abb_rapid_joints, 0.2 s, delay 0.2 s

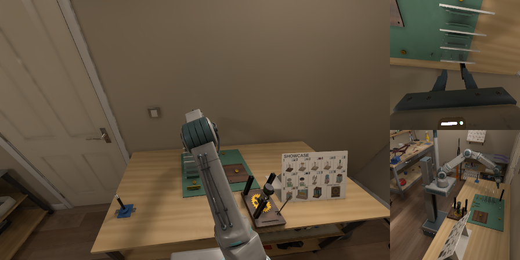R joints -24 45 -29 75 29 51 -24, 725 93 248, 26 7 -96, -24 97 1, 38. Torso joints 600. Base. Camera 12 142 811, 83 -7 -55, -9 -100 0
MoveAbsJ [-23.9,45.0,-28.6,74.8,29.2,51.5,-24.1], vmax, fine, tool0;
g_MoveTo 37.8;
Set_torso [599.8];
Set_base [0.0,0.0,0.0];

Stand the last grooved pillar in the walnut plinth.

MoveAbsJ [-23.6,61.0,-31.2,49.1,29.7,59.4,-3.8], vmax, fine, tool0;
